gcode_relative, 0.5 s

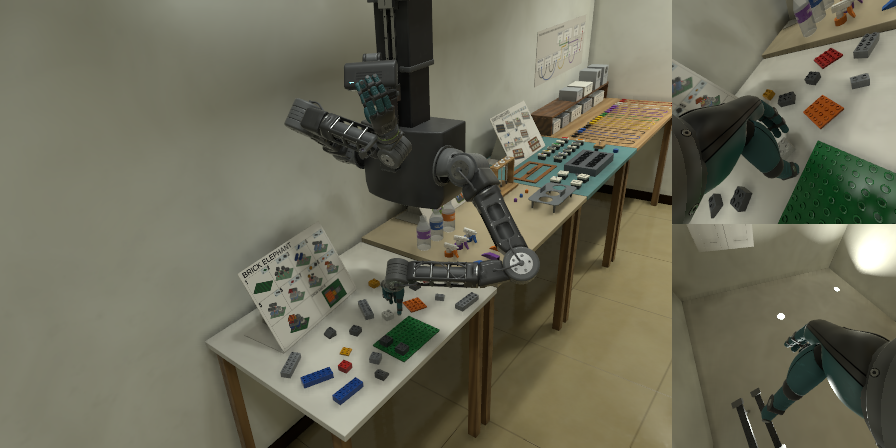R 396 159 1603, 11 -41 91, 63 73 25, 96, tips 15 -12 123, 21 106 124, 4 106 125, -13 107 122. L 241 95 827, 0 1 -100, 59 81 1, 52, tips 15 -13 124, 23 -80 125, 6 -80 125, -10 -40 66. Base. Camera 1350 999 1862, -62 -64 -44, -68 73 -11

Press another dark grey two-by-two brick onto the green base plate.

T2 G91 G1 X-105.8 Y-37.9 Z-0.1 A-0.4 B0.0 C-30.9 S52.2
